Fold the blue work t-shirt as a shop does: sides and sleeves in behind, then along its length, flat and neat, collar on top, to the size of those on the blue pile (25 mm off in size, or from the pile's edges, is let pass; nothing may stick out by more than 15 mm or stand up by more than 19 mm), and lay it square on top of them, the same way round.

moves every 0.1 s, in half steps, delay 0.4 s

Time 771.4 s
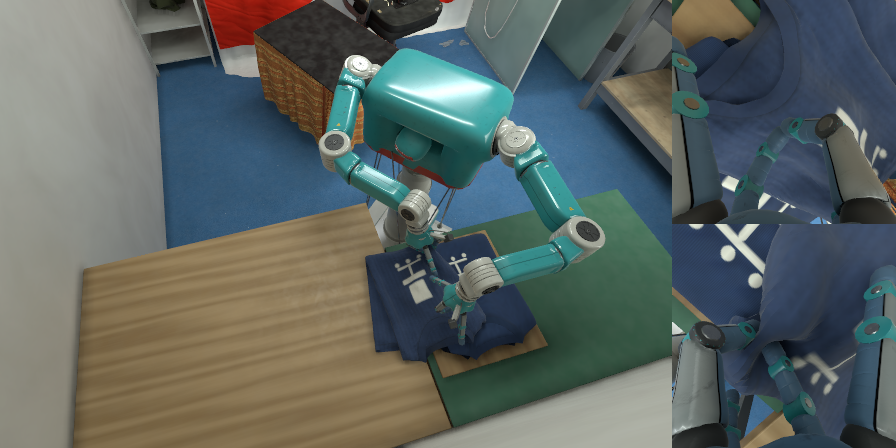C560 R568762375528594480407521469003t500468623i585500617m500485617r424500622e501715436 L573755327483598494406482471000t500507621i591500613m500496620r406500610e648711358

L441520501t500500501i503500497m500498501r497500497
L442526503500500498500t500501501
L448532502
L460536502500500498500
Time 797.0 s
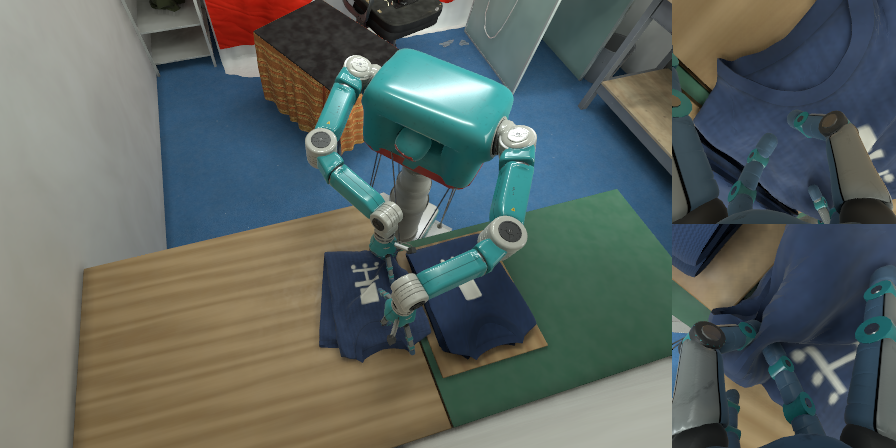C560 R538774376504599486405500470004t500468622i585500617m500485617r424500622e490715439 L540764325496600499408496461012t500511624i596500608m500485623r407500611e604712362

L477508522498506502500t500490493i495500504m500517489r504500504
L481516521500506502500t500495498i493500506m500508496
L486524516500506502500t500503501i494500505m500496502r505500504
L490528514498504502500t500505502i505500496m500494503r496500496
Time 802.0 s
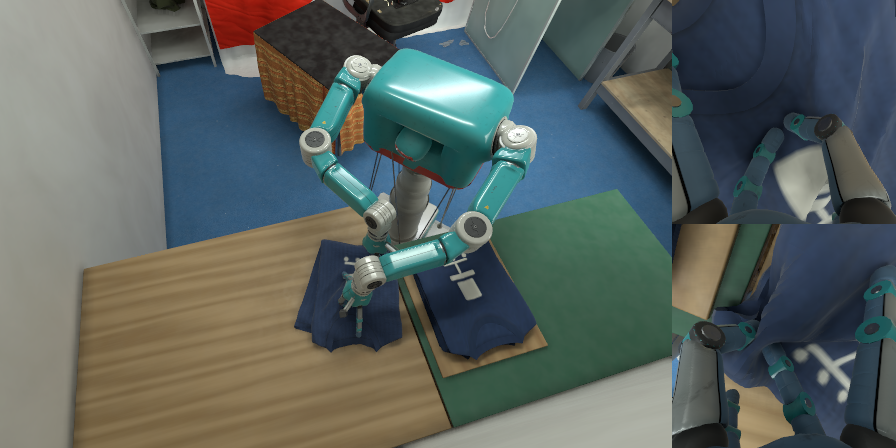C560 R532774377504599487400505506003t500468622i585500617m500485617r424500622e486717441 L511778340479598494404478480005t500509623i596500608m500491623r404500609e589721370

R492498503502514498500 L478502517499504504500
R494498503500514500500 L478502515497504507500
R495498505500514500500 L478500517497504507500
R493496505500514498500 L479500519497504505500
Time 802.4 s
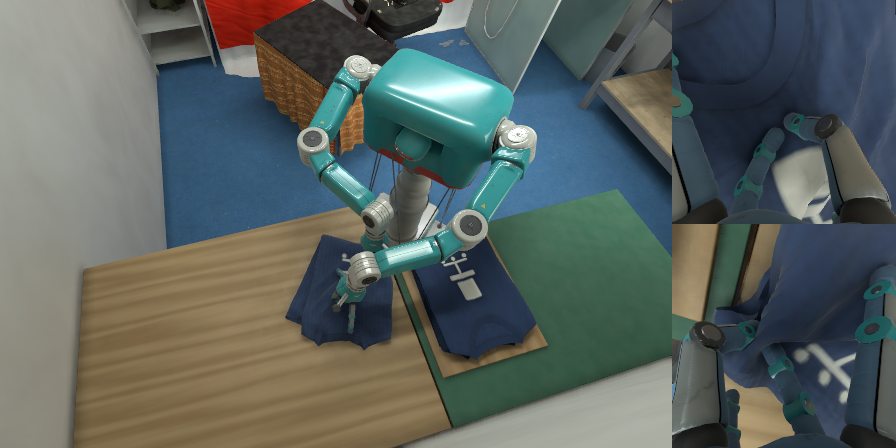C560 R531774378504599487402506517003t500468622i585500617m500485617r424500622e484717442 L506778342475596493405474483005t500509623i596500608m500491623r404500609e587721372

R492496503500514498500 L478500517497504505500
R494498503500512498500 L480500517499502504500
R496498503500510498500 L484500517499502504500m500496502
R496498503500510498500 L486500514499502504500
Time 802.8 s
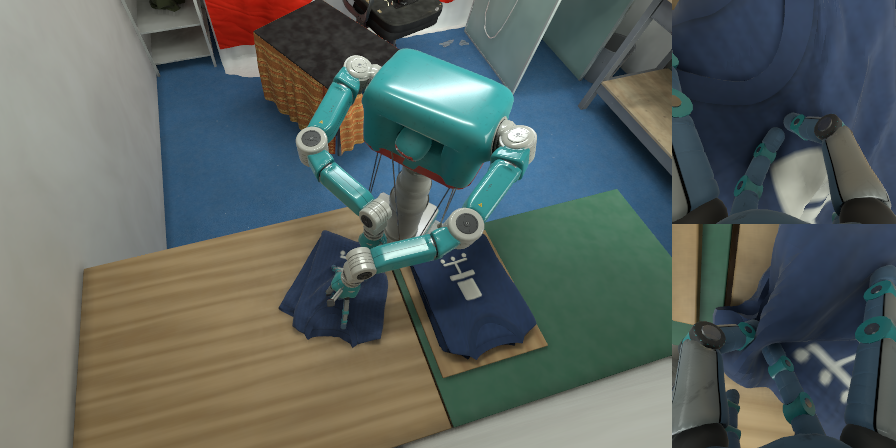C560 R529774379504599487404507527003t500468622i585500617m500485617r424500622e483717443 L501778345471595491406470486005t500509623i596500608m500491623r404500609e585721374

R498496502500508500500 L489500510
L495500507500502502500m500496501
R500496500500502500500 L497500507
hold
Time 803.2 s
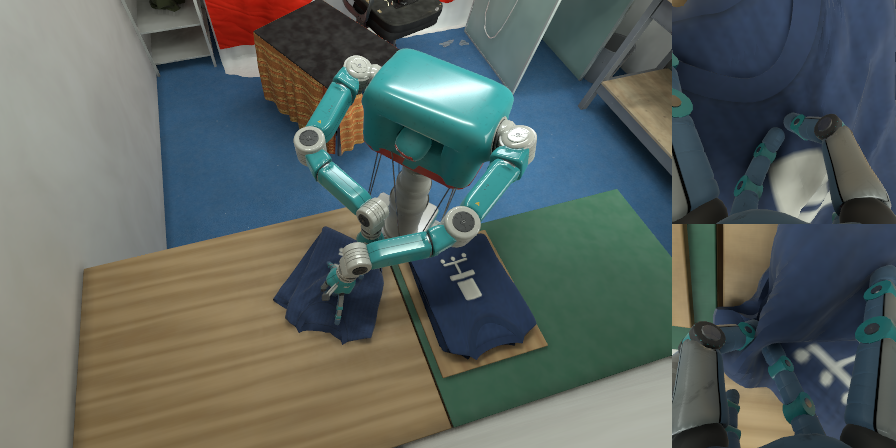C560 R528774379504599487407509537003t500468622i585500617m500485617r424500622e481718444 L497778348468594490406467489005t500509623i596500608m500491623r404500609e583722375

R500498502
hold
hold
Lm500497502
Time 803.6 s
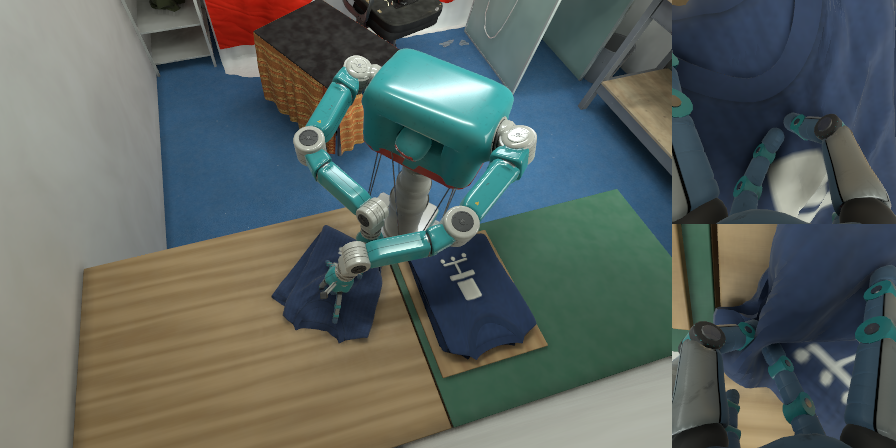C560 R528774379504599487408509538003t500468622i585500617m500485617r424500622e481718444 L496778349467594491407466490005t500509623i596500608m500491623r404500609e583722376

hold
hold
hold
hold
hold
hold
hold
Lm500496502
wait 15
Lm500497503
hold
hold
Lm500496502
hold
Lm500495501
hold
hold
hold
hold
hold
hold
hold
hold
hold
hold
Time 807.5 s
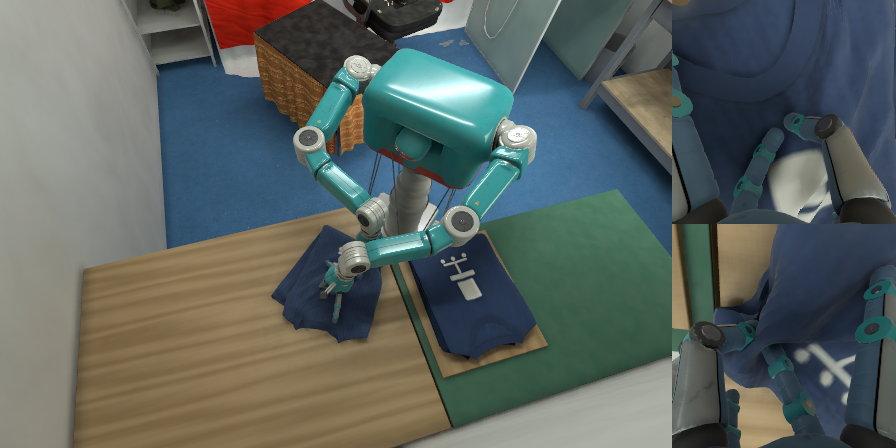C560 R528774379504599487408509538003t500468622i585500617m500485617r424500622e481718444 L496778349467594491407466490005t500509623i596500608m500491623r404500609e583722376

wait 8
L502494502t500502500m500493502
R500498500500500502500 L506484501500500498500t500511500m500483501
R500498500503500504500 L512468500499498496500t500517500m500475500
R502498502503500506500 L518456497499500494500t500514500m500476498
R502498502503502508500 L526458496501506492500m500488499
R500498502503502508500 L529466494500510490500m500501500
R500498500505500507500 L533474491500514488500m500506501
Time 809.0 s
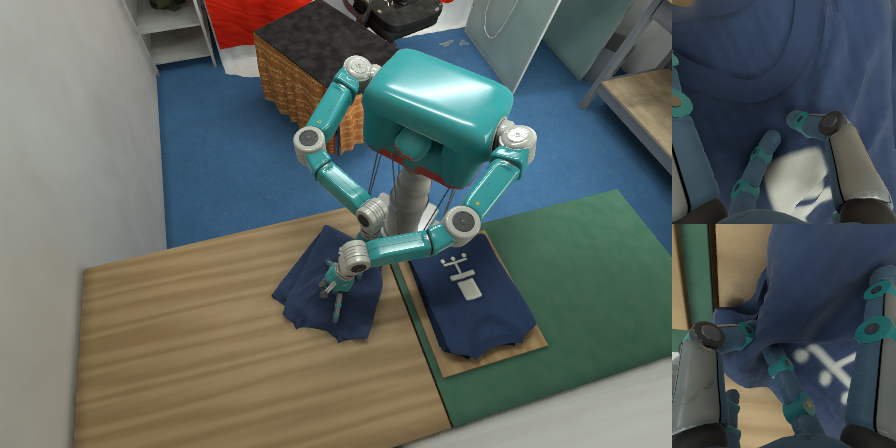C560 R527774379503599488408507538003t500468622i585500617m500485617r424500622e482717443 L497774349468594490406467489026t500519623i596500608m500479624r404500609e584720374

R500498500505500507500 L537478488500518486500m500506500
R502498500503502508500 L538480486500520486500
R502500502503502508500m500471464 L540482486500518486500
R500500502505500507500 L544486483500518486500m500501500
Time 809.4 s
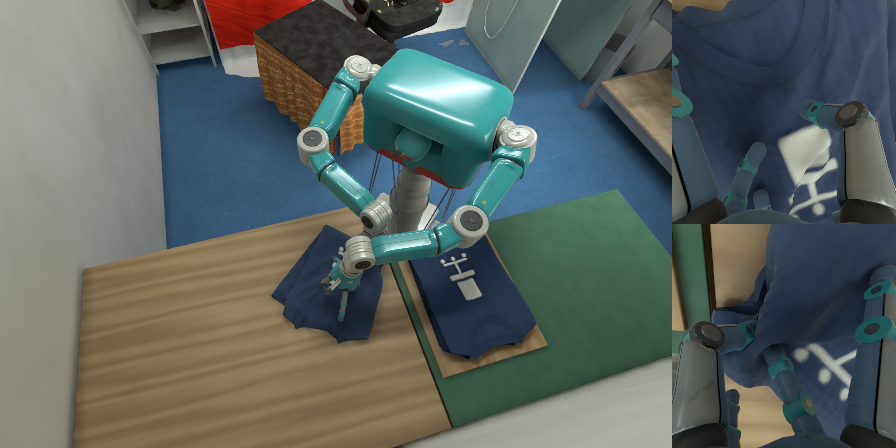C560 R528774379498600491408502539003t500468622i585500617m500485617r424500622e484717442 L503768348474596492404473494044t500526623i596500608m500468623r404500609e586716372

R500498502505500507500 L546490483500518486500
R502498500503500508500 L544492483502518486500
R500498500503500506500 L538494484500514488500
R494500501 L534496485499510490500r501500500
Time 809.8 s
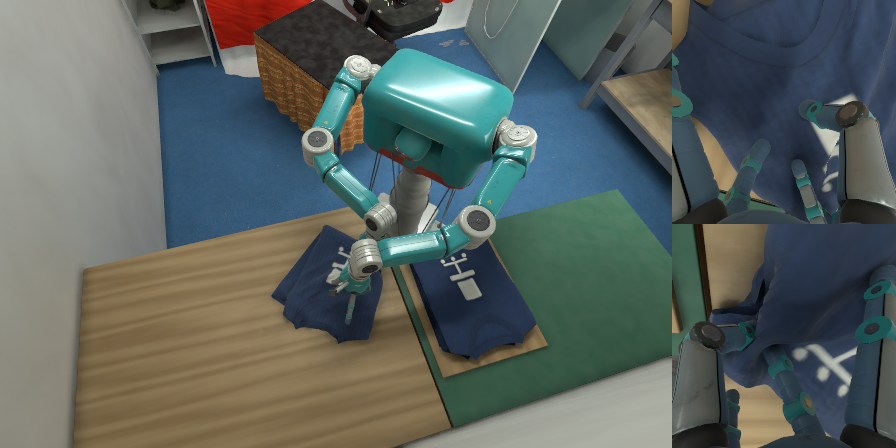C560 R527775379493600494408496539003t500468622i585500617m500485617r424500622e487716440 L511764345483598495402483508040t500527623i596500608m500473623r404500609e589713370

R486502502501506504500 L530498485499510494500
Lr499500499
Ri498500501 Lr501500501
R480500503499512496500 L519500491499512496500r499500500
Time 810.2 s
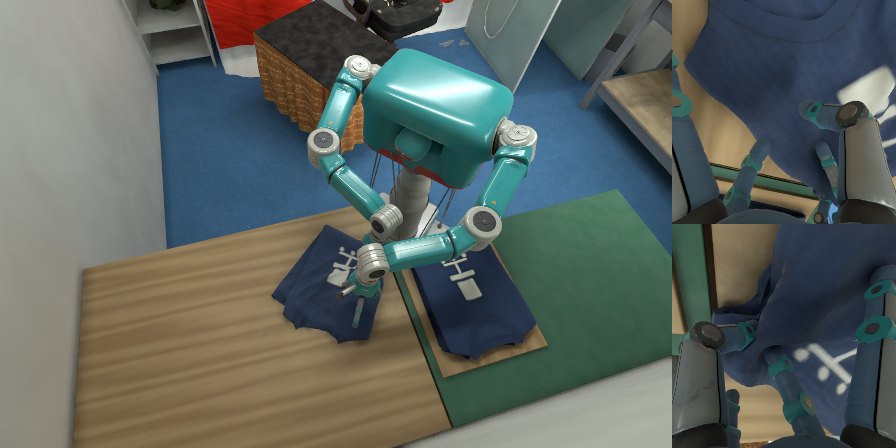C560 R530775379489599497407491536003t500469622i586500617m500486617r424500622e492715439 L519763342491600497402491518040t500527623i596500608m500473623r404500609e592711368

Ri497500502 Lr501500501
Ri496500503
R476500502499514494500t500532483i496500502m500471465
R470502502499518492500t500524490i499500500m500486484r494500497
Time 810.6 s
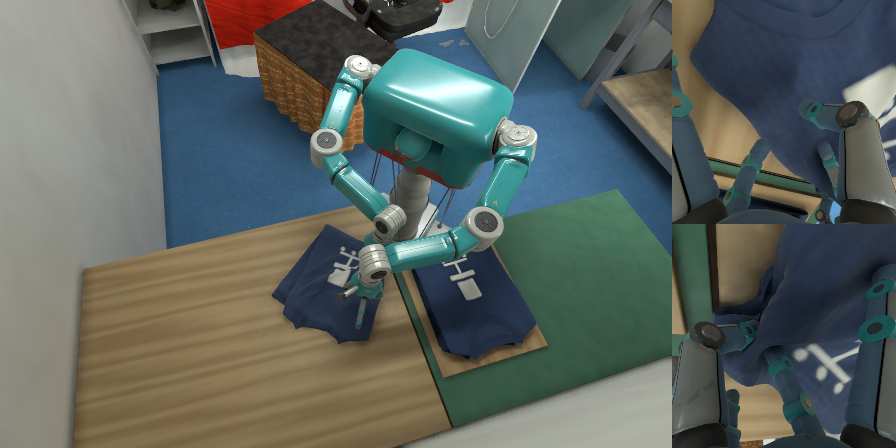C560 R530775379486599497407488534003t500469622i586500617m500486617r424500622e494714438 L520763341492600497402492517040t500527623i596500608m500473623r403500608e592711368

R466506503499522490500t500509498i508500493m500509500r488500493
R470504500t500499501i515500488m500536506r481500488
R476502500499518494500t500497501i513500490m500545504
R479500497t500494501i510500492m500547500r491500493
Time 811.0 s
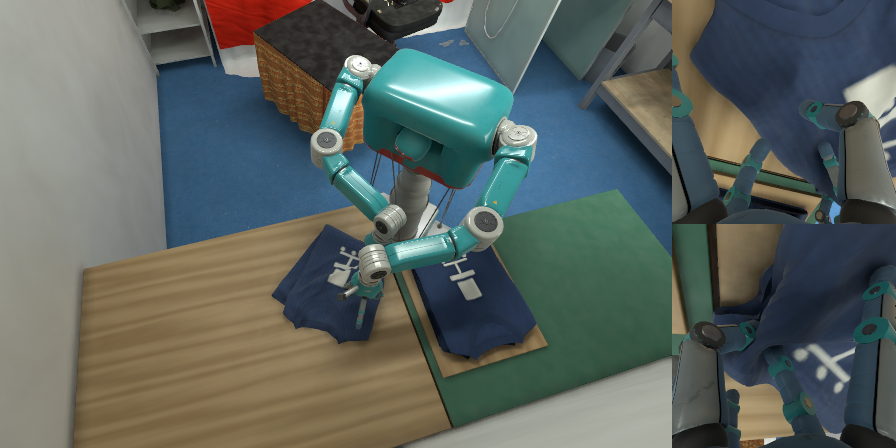C560 R530775379487599497407488536004t500469622i583500619m500486618r423500622e493714438 L520763342492600497402493516040t500527623i596500608m500473623r403500608e592711368

R481498495497516492500i507500494m500526500r496500496
R483496494t500497500i506500494m500509500
R485496494m500499502r497500497
R487494494t500509498i502500498m500489499r498500498 Lr498500498
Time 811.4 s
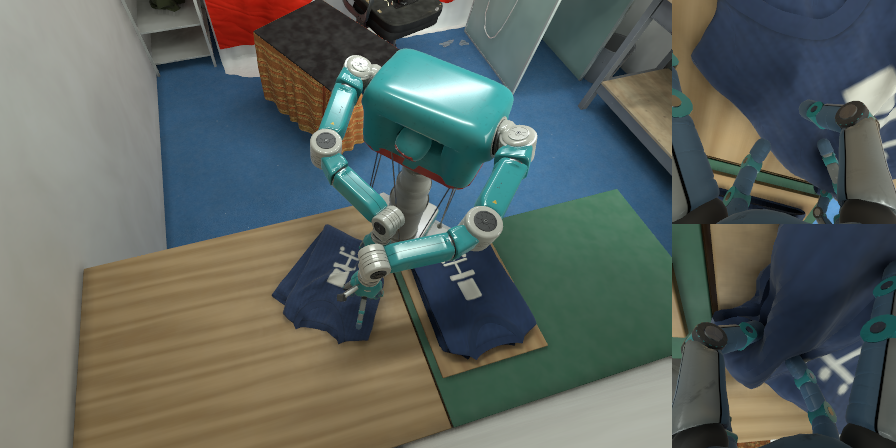C560 R530775379487599498408489538044t500468623i593500611m500525622r406500611e494715438 L520763341492600497401492515040t500527623i596500608m500473623r405500610e592711368

R489492492497512492500t500519493i497500503m500476492r501500500
R491492491495512491500t500527489i495500504m500467484r503500502
R495492491494512489500t500516494i495500504m500480492r504500503 Lr495500496
R500494490494510487500t500504501i495500503m500496501r504500503
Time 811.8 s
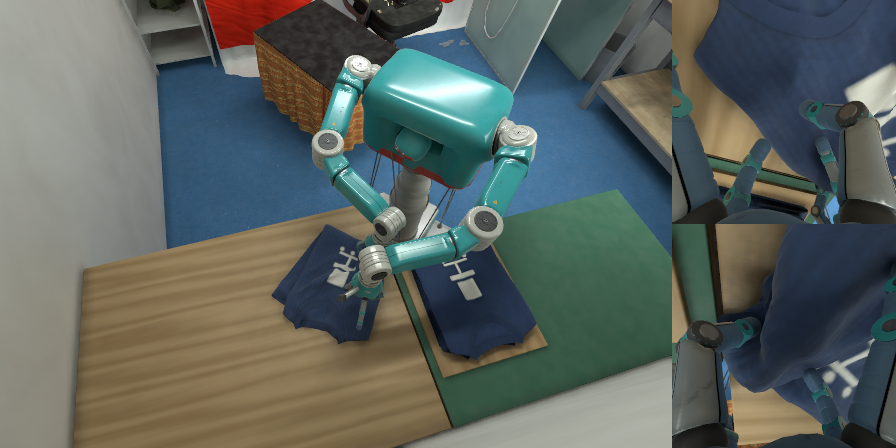C560 R531776378488599498408490539055t500465623i594500610m500534623r407500611e495715438 L520762341492600498402493516040t500527623i596500608m500473623r406500611e592711368

R504494489494508487500t500498504i495500503m500505505 Lr495500496
R506494489494508487500t500498504i496500502m500505505r501500501 L508502501
R505492491494506487500t500500502i497500501
R503492493496504488500t500502502m500501503r498500498
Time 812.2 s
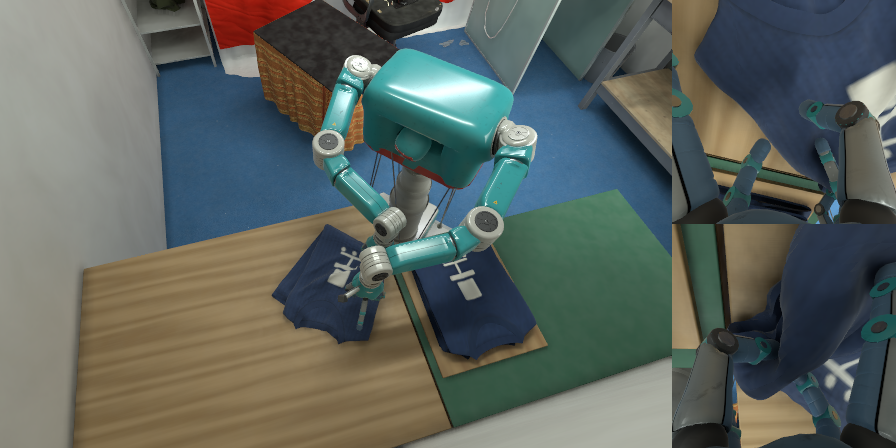C560 R533775377492600496409494541009t500487616i587500616m500510614r413500616e495715438 L521763340493600498402493517040t500527623i596500608m500473623r406500611e592711368

R499490496497502490500i503500498r496500497
R496484499495502491500t500501501i507500496m500500501r495500496
R492476499495500493500i510500494r498500498 Lr495500495
R490466500495500495500i511500494r499500499 Lr495500495
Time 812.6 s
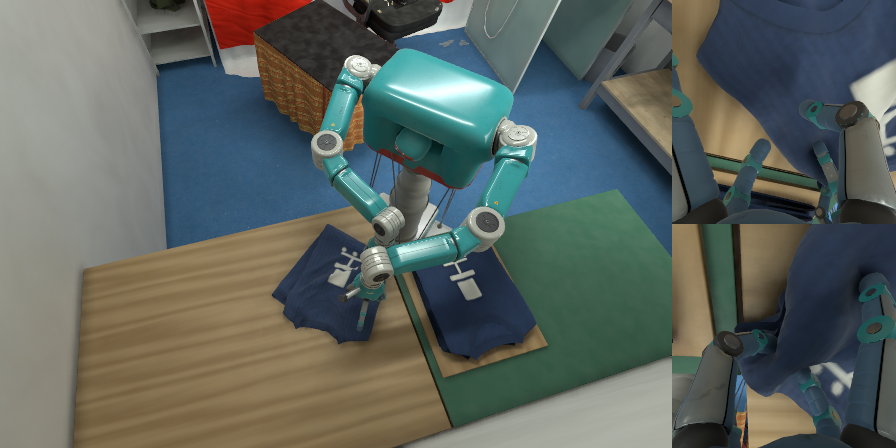C560 R536775375499600493409502542017t500485621i578500621m500516620r415500618e494716438 L522763340493600498402494520040t500527623i596500608m500473623r406500611e593711367

R486458500495500495500i511500493m500500501r498500498 Lr495500495
R480450503495500495500t500499501i510500493m500501501r497500498 Lr496500496
R478450503493502495500i510500492r496500497 Lr499500499
R480462499t500492501i517500486m500504501r494500495 Lr503500503
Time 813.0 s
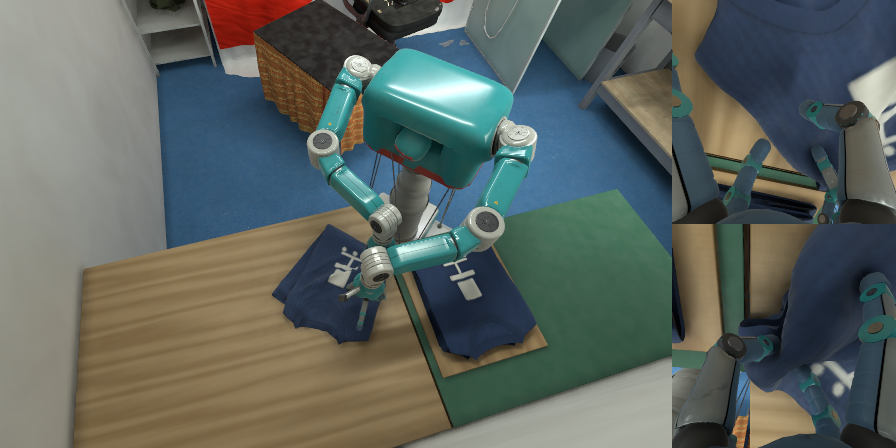C560 R536772375504599491409507541016t500487622i580500620m500516622r412500615e492716439 L522762340493600498402494520040t500527623i596500608m500473623r402500607e593711367

Rt500485500i517500486m500513500r494500496 Lr504500504
Rt500483500i519500485m500515500 Lr505500506
Ri521500482 Lr506500507
Rt500494500i519500484 Lr507500507
